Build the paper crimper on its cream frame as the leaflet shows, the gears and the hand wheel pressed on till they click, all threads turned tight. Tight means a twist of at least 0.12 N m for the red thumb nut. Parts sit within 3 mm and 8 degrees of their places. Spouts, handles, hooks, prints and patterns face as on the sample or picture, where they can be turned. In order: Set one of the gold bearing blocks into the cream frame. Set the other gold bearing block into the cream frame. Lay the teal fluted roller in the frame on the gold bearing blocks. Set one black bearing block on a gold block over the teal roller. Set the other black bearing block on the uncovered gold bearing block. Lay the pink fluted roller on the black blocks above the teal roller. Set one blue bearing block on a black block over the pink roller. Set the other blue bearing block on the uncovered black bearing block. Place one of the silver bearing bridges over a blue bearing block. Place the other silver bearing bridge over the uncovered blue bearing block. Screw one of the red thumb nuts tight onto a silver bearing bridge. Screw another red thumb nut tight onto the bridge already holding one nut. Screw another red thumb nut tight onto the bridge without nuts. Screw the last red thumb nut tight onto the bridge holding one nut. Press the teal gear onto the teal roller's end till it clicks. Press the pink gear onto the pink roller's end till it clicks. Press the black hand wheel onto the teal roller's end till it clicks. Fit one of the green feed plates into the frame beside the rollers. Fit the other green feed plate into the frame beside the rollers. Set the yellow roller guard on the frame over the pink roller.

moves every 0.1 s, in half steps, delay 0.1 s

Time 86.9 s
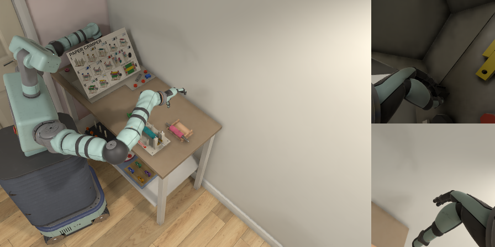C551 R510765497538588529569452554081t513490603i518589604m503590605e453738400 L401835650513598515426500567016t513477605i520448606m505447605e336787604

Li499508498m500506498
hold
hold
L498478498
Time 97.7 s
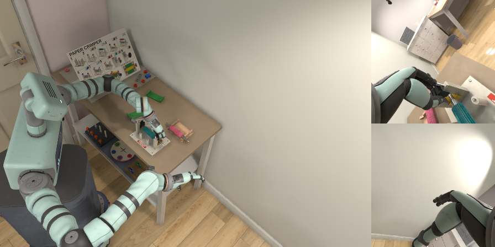C551 R525765385546588512585452523081t513490603i518589604m503590605e435738318 L491816479514598513426502567015t513475604i521448606m506447605e419788542

L498506500
L498506500
L498506500
L498506500
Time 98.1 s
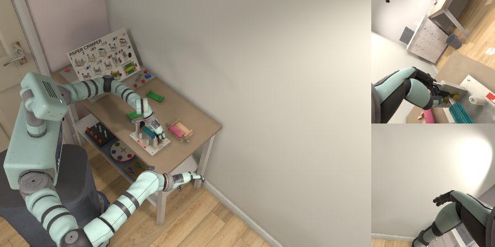C551 R525765385546588512585452523081t513490603i518589604m503590605e435738318 L491819479514598513426501567015t513475604i521448606m506447605e419790541

L498508500
L498508500
L498508502
L498508502
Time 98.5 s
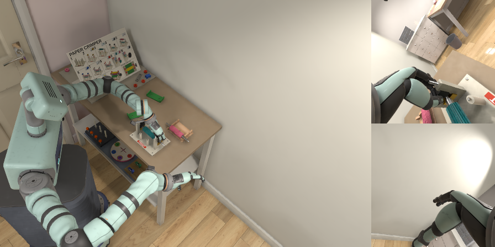C551 R525765385546588512585452523081t513490603i518589604m503590605e435738318 L491821479514598513426502567015t513475604i521448606m506447605e418791541

L498506500
L498502500
L498500500
hold
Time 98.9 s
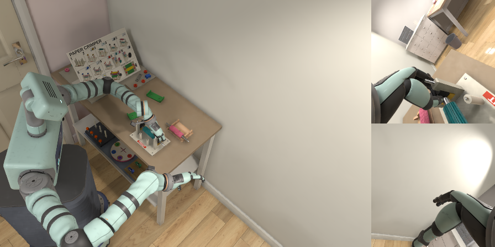C551 R525765385546588512585452523081t513490603i518589604m503590605e435738318 L491823479514598513426502567015t513475604i521448606m506447605e418792541

hold
Lt500491498i499506498m499504499
Lt500497500i500502500m500501500
Lt500501500i500499500m500499500
Lt500501500i500498500m500498500
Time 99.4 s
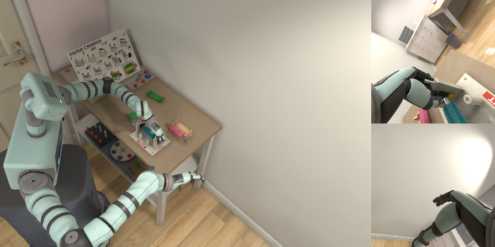C551 R525765385546588512585452523081t513490603i518589604m503590605e435738318 L491823479514598513426502567019t512477605i521447606m505446605e418792541

Lt501502500i500498500m500498500
Lt501502500i500497500m500497500
Lt500504500i500494500m500495500
hold
Lt500502500
Li499499500
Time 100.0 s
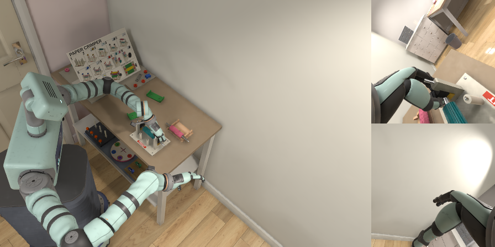C551 R525765385546588512585452523081t513490603i518589604m503590605e435738318 L491823479514598513426502567026t513480605i521442606m505442605e418792541

hold
hold
L498470500t500502500i500498500m500498500
L498444502500498500500t500504500i500495500m500496500
L501444504500490500500m500496500
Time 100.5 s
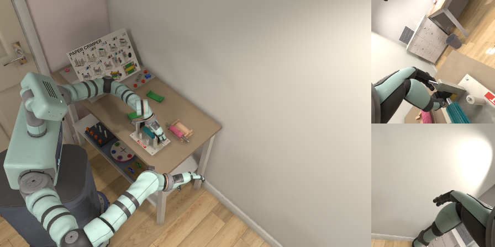C551 R525765386546588512585452523081t513490603i518589604m503590605e435738318 L492819479514598513426502567029t513482605i520440606m505440605e418791541

L509458508498482502500
L516480515498474502500
L519498519498468502500
L519506519496466501500
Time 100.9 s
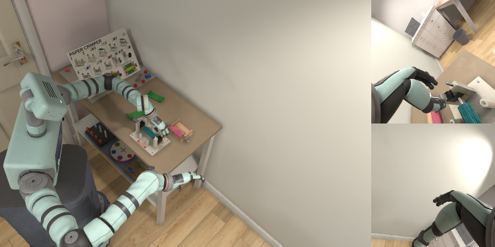C551 R525765385546588512585452523081t513490603i518589604m503590605e435738318 L495813482510599514414501552036t513485605i520436606m505436605e421785541

L519506517496466501500
L517506517498466502500
L516506515496466501500
L516504515496466501500
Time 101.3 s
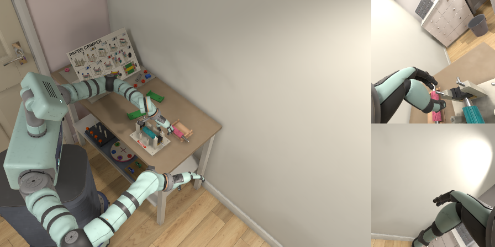C551 R525765385546588512585452523081t513490603i518589604m503590605e435738318 L499815486505599513405501530036t513485605i520436606m505436605e423785540

L515504517498466502500
L515504517498466500500
L515504517496466499500
L515504517496466499500
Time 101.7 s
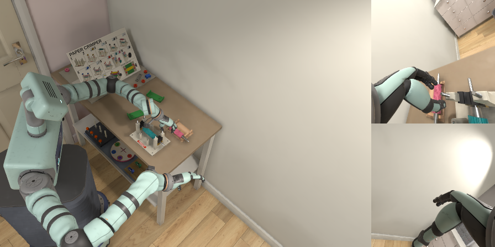C551 R525765385546588512585452523081t513490603i518589604m503590605e435738318 L503817489501599511400501504036t513485605i520436606m505436605e425786537

L515504517496466499500
L515504517496466499500
L515504517496466499500
L515502517496466499500
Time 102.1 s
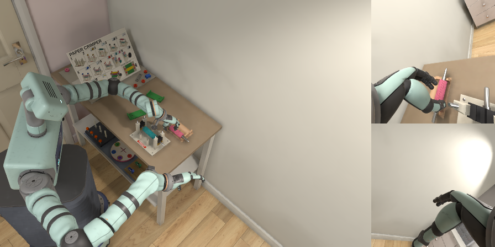C551 R525765385546588512585452523081t513490603i518589604m503590605e435738318 L506818493499600507403500478036t513485605i520436606m505436605e428786534

L515502519496466497500
L515502519496466497500
L515502519496466497500
L515502521496466497500
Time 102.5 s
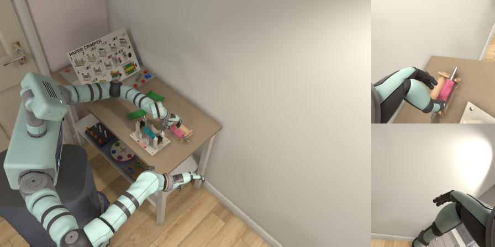C551 R525765385546588512585452523081t513490603i518589604m503590605e435738318 L511820498498600503414500450036t513485605i520436606m505436605e431786529

L517504521496466497500
L517506521498466498500
L513510518498470498500
L506524511498484498500
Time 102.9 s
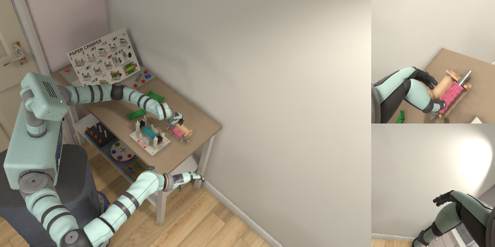C551 R525765385546588512585452523081t513490603i518589604m503590605e435738318 L515822502499600501427500431036t513485605i520436606m505436605e434786525

L499536504
L496524501
L496506499500500500500
hold
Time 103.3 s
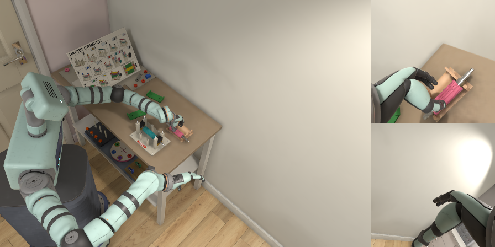C551 R525765385546588512585452523081t513490603i518589604m503590605e435738318 L515828502499600500431500428036t513485605i520436606m505436605e434789524

hold
hold
hold
L498508502
L498520502500500498500
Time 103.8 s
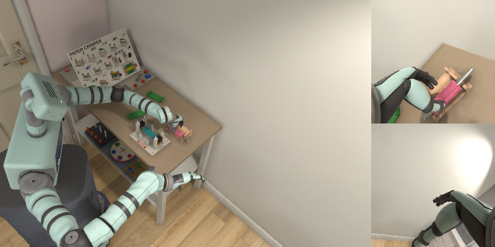C551 R525765385546588513585452523081t513490603i518589604m503590605e435738318 L515828502500600500431500428036t513485605i520436606m505436605e434789523

L496524501
L496526501
L498522502
L498516502
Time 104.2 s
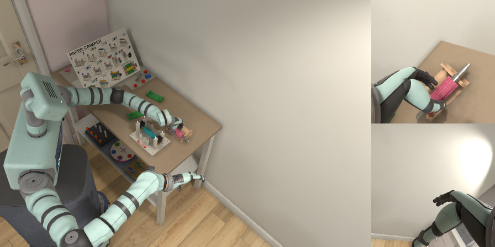C551 R525765385546588513585452523081t513490603i518589604m503590605e435738318 L515834502500600500431500428036t513485605i520436606m505436605e433792523

L498508500
hold
hold
L496496501
hold
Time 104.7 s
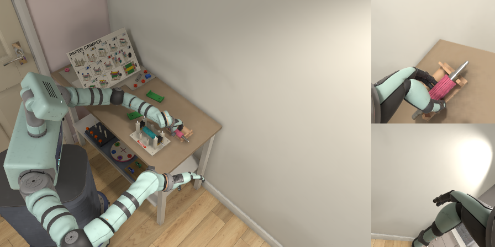C551 R525765385546588513585452523081t513490603i518589604m503590605e435738318 L515836502500600500431500428036t513485605i520436606m505436605e433793523

Lt500496500i500505500m500503500
Lt500494500i500507500m500505500
Lt500494500i500507500m500505500
Lt500495500i500507500m500505500
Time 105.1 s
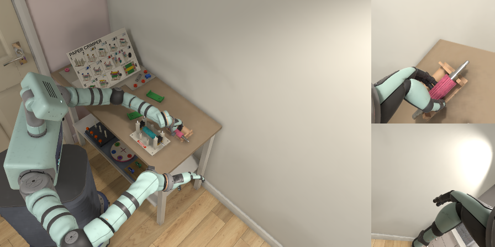C551 R525765385546588513585452523081t513490603i518589604m503590605e435738318 L515836503500600500431500428031t513482605i520439606m505439605e433793523

Lt500496500i500502499m500505500
Lt500501500i500502499m500503500
Lt500493498i499506498m500503498
Lt501486496i499510498m500506497
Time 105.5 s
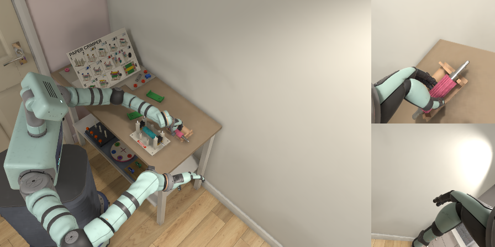C551 R525765385546588512585452523081t513490603i518589604m503590605e435738318 L515836503500600500431500428025t513480605i520442606m505442606e433793523

Lt502480494i498513497m499509496
hold
hold
L494472497
L490446496
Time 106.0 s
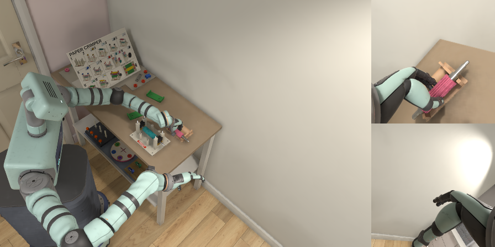C551 R525765385546588512585452523081t513490603i518589604m503590605e435738318 L515836503500600500431500428022t513478604i520444606m505443605e433793523

L475428494
L458416487
L445414487e494474525
L437418489
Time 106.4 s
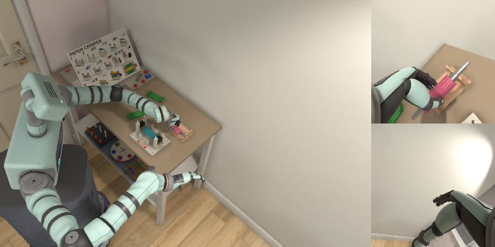C551 R525765385546588513585452523081t513490603i518589604m503590605e435738318 L510823501501600500431501428022t513478604i519444606m505444605e432790526

L430426494
L424434493
L417450486e482430544
L412468479e483406542
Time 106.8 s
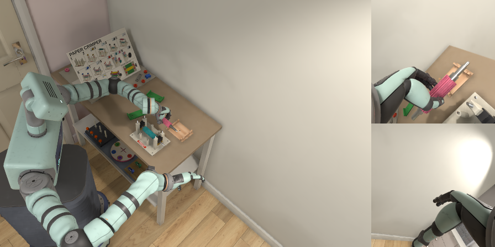C551 R525765386546588513585452523081t513490603i518589604m503590605e435738318 L493806498501600500430501428022t513478604i519444606m505444605e427778537

L424492471e492422523
L445514466e504460503
L471530477
L491536492
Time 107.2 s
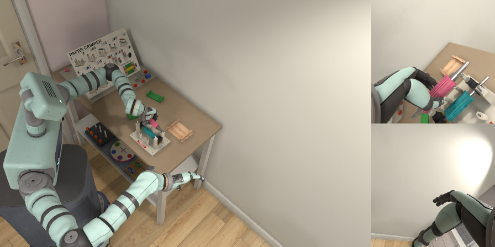C551 R525765385546588512585452523081t513490603i518589604m503590605e435738318 L480806493501600501430501428022t513478604i519444606m505444605e426767540

L496524499
hold
hold
hold
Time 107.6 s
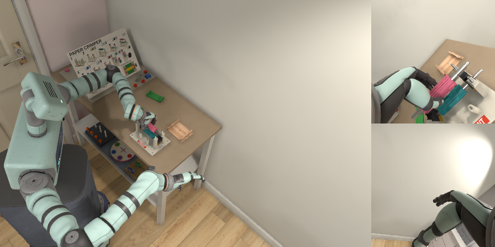C551 R526765386546588512585452523081t513490603i518589604m503590605e435738318 L479812492500600500431500428022t513478604i519444606m505444605e426770540

hold
hold
L500498500498500500500
L498502502496500497500t501481494m500507498
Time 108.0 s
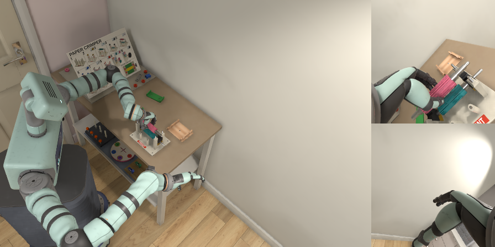C551 R525765385546588512585452523081t513490603i518589604m503590605e435738318 L479812492500600500431500428022t513478604i519444606m505444605e426770540

L498504502497502495500
L498504502497502495500
L498506500497502495500
L498506500
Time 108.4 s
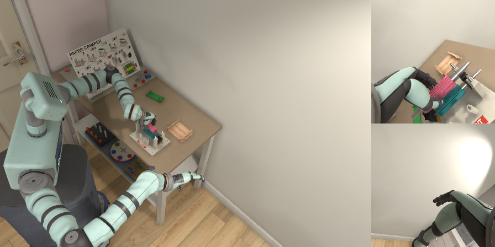C551 R525765386546588512585452523081t513490603i518589604m503590605e435738318 L479814492503600497430500429022t512478604i519444606m505443605e424774542

L498506500
L498504500
L498504500
L496504499
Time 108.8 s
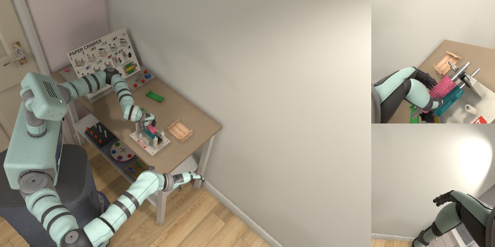C551 R525765385546588512585452523081t513490603i518589604m503590605e435738318 L479816492504600497430500429022t512478604i519444606m505443605e424775542

L496506499
L498506500
L498504502
L498504502
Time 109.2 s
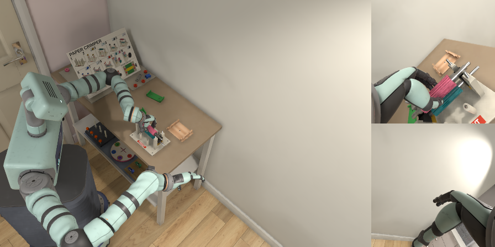C551 R525765385546588512585452523081t513490603i518589604m503590605e435738318 L479818492504600497430500429022t512478604i519444606m505443605e424777541

L498506500
L496506499
L496502499
hold
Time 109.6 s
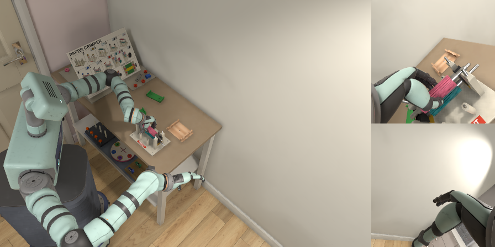C551 R525765385546588512585452523081t513490603i518589604m503590605e435738318 L479821492504600497430500429022t512478604i519444606m505444605e423778541

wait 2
L498498500t501490498i500506499m500504499
Lt500499500i500501500m500501500
Lt500501500i500499500m500499500
Lt500501500i500498500m500498500
Lt500502500i500498500m500497500
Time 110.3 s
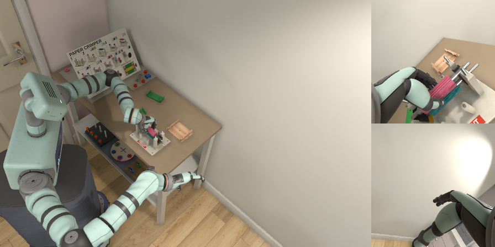C551 R525765385546588513585452523081t513490603i518589604m503590605e435738318 L479821492504600497430500429025t512480605i520443606m505443605e423778541

Lt500502500i500497500m500497500
Lt500506500i500494500m500495500
Lt500504500i500495499
Li500497499
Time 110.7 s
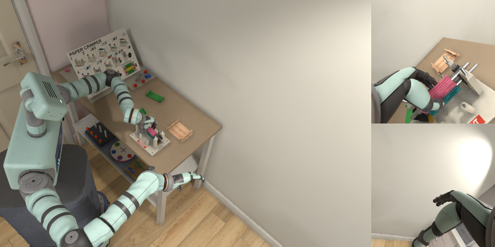C551 R525765385546588513585452523081t513490603i518589604m503590605e435738318 L479821492504600497430500429034t512484605i520437606m505438605e423778541

hold
Lt501500500
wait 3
L498468502
L501444508500498500500
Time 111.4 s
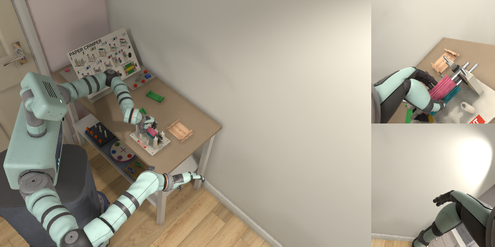C551 R525765385546588512585452523081t513490603i518589604m503590605e435738318 L479820492503600497430500429036t513485605i520436605m505437605e423778541

L511450542500488500500
L520468576498476498500e476486524
L517482594498472498500
L511492601498470498500
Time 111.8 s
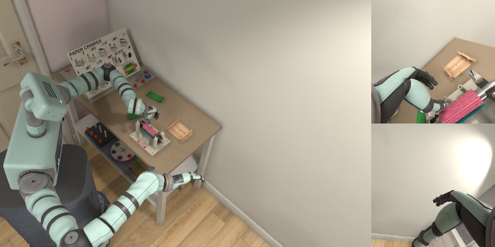C551 R525765385546588513585452523081t513490603i518589604m503590605e435738318 L482811503505600496439500421036t513485605i520436605m505437605e421772545

L506498598499468496500
L500500595501468496500
L497502593501468496500
L495504590501466496500
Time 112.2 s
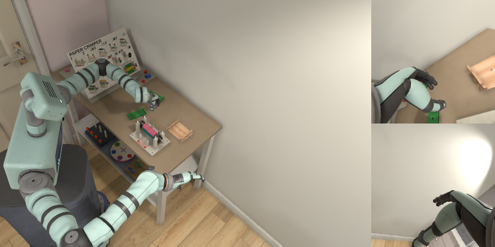C551 R525765386546588513585452523081t513490603i518589604m503590605e435738318 L484812528508600497463500407036t513485605i520436605m505437605e411769552

L493504590501466496500
L491506590501466496500
L489506587501466496500
L488506585501466496500
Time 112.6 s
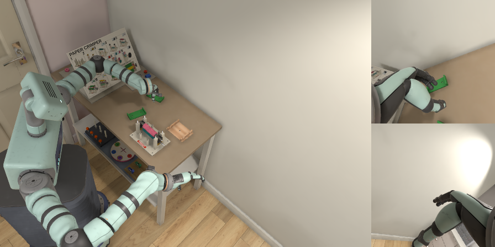C551 R525765386546588512585452523081t513490603i518589604m503590605e435738318 L482814548511599499488500401036t513485605i520436605m505437605e405767555

L487506587501466496500
L486506585501466496500
L483506586501466496500
L481506588501466496500
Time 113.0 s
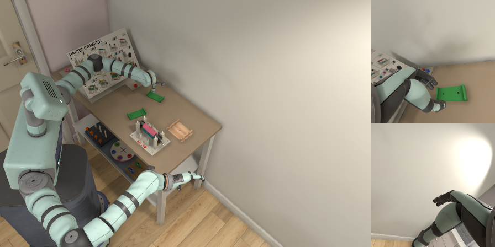C551 R525765386546588512585452523081t513490603i518589604m503590605e435738318 L480816565513599502512500401036t513485605i520436605m505437605e403767556

L481504588503466496500
L479504588503468496500
L477504589503468496500
L474502591503468496500
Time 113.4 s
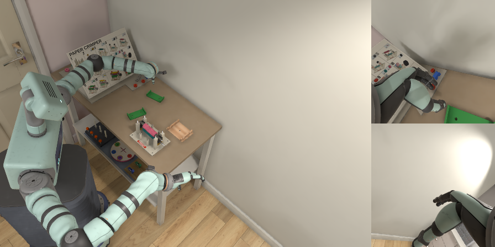C551 R525765386546588512585452523081t513490603i518589604m503590605e435738318 L476818586515599506537500407036t513485605i520436605m505437605e402768557

L474504593503470496500
L473506591503472496500
L472510580503474496500
L477518565503480496500
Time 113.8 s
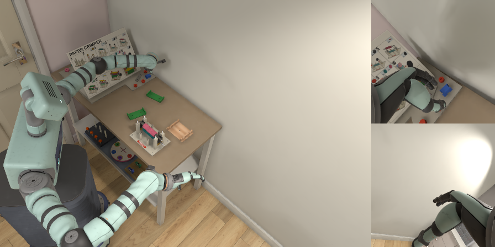C551 R525765386546588512585452523081t513490603i518589604m503590605e435738318 L470820607515598510557499418036t513485605i520436605m505437605e406770555

L486534536502490498500
L494542509
L498526498
hold
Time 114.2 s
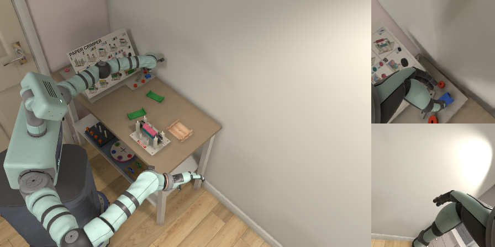C551 R525765386546588512585452523081t513490603i518589604m503590605e435738318 L467828614515598512563499422036t513485605i520436605m505437605e412774551

L497496495502500500500
L497496495
hold
hold
hold
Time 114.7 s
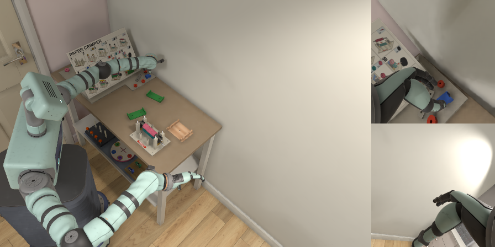C551 R525765386546588512585452523081t513490603i518589604m503590605e435738318 L467828614515598512563500422036t513485605i520436605m505437605e412775551

L497494495
L497494493
hold
hold
hold
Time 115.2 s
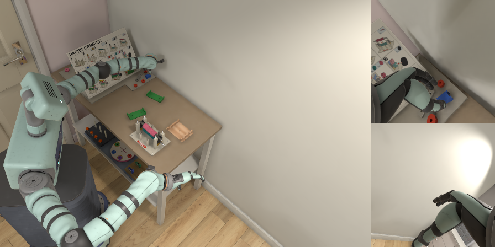C551 R525765386546588512585452523081t513490603i518589604m503590605e435738318 L467828614515598512563500422036t513485605i520436605m505437605e411775551

L496508497t500498500m500501500
L496520497t500493499i500503500m500503499
L496524497500502498500t500497500i500502500m500502500
L496524497t500496500m500502500
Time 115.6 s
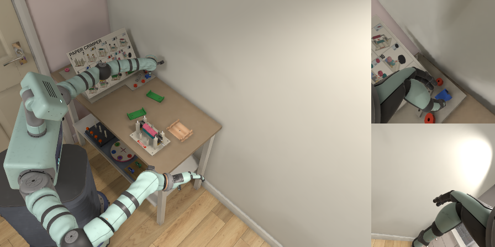C551 R525765386546588512585452523081t513490603i518589604m503590605e435738318 L467831614515598512563500422031t513481604i520438605m505438605e412776551

L496520499500500500500t501490498i500505499m500505499
L496516497t500498500i500501500m500501500
L497508495t500503500i500501500
Lt499506501
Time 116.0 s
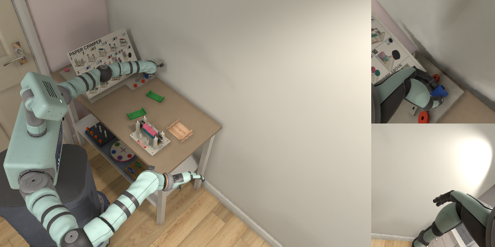C551 R525765386546588512585452523081t513490603i518589604m503590605e435738318 L467836614516598512562500422023t513476604i520441605m505441605e413779549

hold
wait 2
Lt500496500i500502500m500502500
Lt500494500i500504500m500505500
Lt500494500
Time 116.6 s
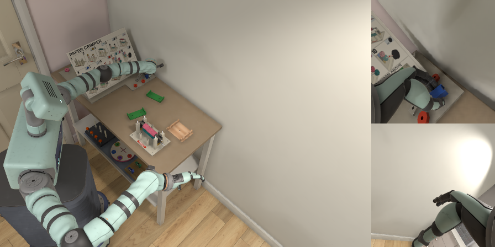C551 R525765386546588512585452523081t513490603i518589604m503590605e435738318 L467837614516598512562500422024t513479605i520442605m505442605e413779549

Lt500495500i500504500m501505500
Lt500495500i500504500m501505500
Lt500497500i500504500m500505500
Lt500498499i500499500m500501499
